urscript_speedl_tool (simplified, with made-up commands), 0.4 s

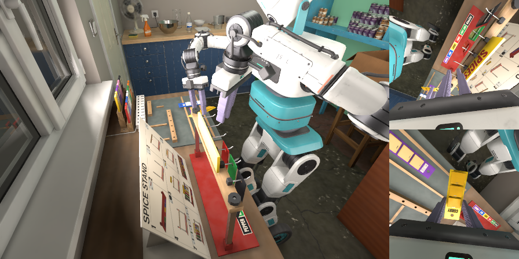R 8 534 857, 13 95 -27, 70 -28 -66, 49. L 76 347 528, -10 98 19, -63 8 -77, 17. Base. Camera 664, -2 60 80, 100 3 0

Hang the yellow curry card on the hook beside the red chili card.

right: speedl(in_tool([-0.068, 0.165, -0.086, -0.49, -0.32, -1.10]), a=5)
right: rq_move(162)
left: speedl(in_tool([-0.089, -0.112, 0.009, 0.28, -0.32, -1.22]), a=5)
left: rq_move(220)
set_base([0.000, 0.000, 0.000])
